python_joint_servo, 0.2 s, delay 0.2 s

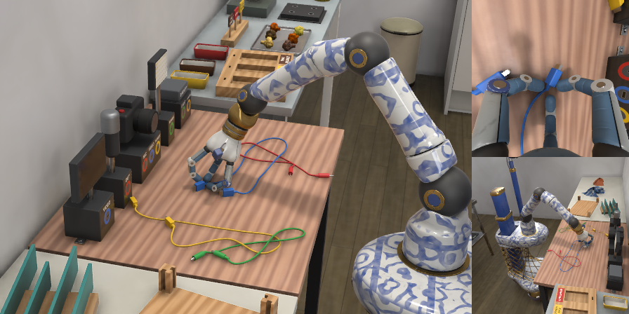R joints 25 35 7 94 30 36 -11, 629 -114 8, 41 23 -88, 80 -55 23, 22, tips 0 -19 133, 16 10 133, -16 10 132. Torso joints 410. Base. Camera 176 1529 989, 20 -86 -47, -97 -24 3
arm.servo_j([0.434, 0.611, 0.114, 1.646, 0.523, 0.622, -0.194])
arm.gripper.move(0.022)
arm.move_thumb(0.000, -0.019, 0.133)
arm.move_index(0.016, 0.010, 0.133)
arm.move_middle(-0.016, 0.010, 0.132)
torso.move(0.410)
base.move(0.000, 0.000, 0.000)

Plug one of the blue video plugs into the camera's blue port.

arm.servo_j([0.499, 0.639, 0.182, 1.592, 0.486, 0.747, -0.385])
arm.gripper.move(0.023)
arm.move_thumb(0.000, -0.020, 0.133)
arm.move_index(0.016, 0.010, 0.132)
arm.move_middle(-0.017, 0.010, 0.132)
